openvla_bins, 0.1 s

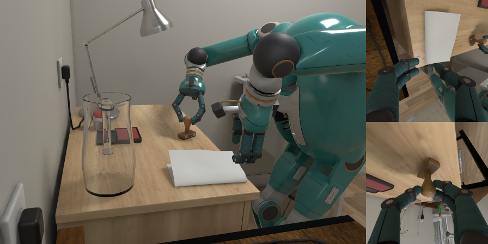R 15 -12 1033, -15 93 -33, 98 11 -15, 23, tips 0 -20 146, 12 19 147, -12 20 147. L 120 53 664, -12 67 73, -11 -74 66, 31, tips 0 24 146, 12 -23 146, -12 -24 147. Camera 372, 5 -95 -31

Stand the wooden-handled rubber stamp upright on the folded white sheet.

130 121 120 128 128 128 16 128 128 128 128 128 128 128 128 128 128 128 128 128 128 128 62 128 128 128 128 128 128 128 128 128
